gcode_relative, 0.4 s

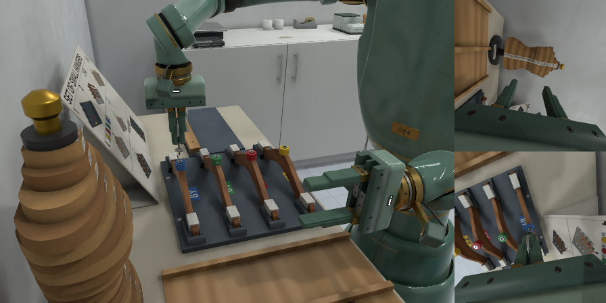R 556 -258 158, 0 0 -100, 89 -45 0, 3. L 540 78 189, 93 -36 0, 0 0 100, 52. Base. Camera 869 322 487, -53 -70 -49, -80 60 0

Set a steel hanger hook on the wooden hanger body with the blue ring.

T1 G91 G1 X0.4 Y0.7 Z-14.3 A0.0 B0.1 C-0.5 S0.4
